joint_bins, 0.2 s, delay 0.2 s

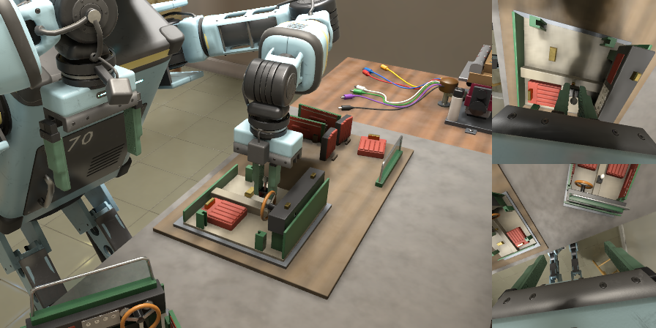R joints 153 45 -89 115 123 -101 74, 390 -187 237, 0 0 -100, 0 -100 0, 110. L joints 135 30 -99 109 -77 85 -4, 461 105 76, 0 0 -100, 99 16 0, 17. Torso joints 378. Base. Camera 925 -559 609, -52 68 -51, 78 62 2

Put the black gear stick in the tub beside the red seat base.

128 128 128 128 128 128 128 255 127 128 128 129 127 127 128 0 128 128 128 128
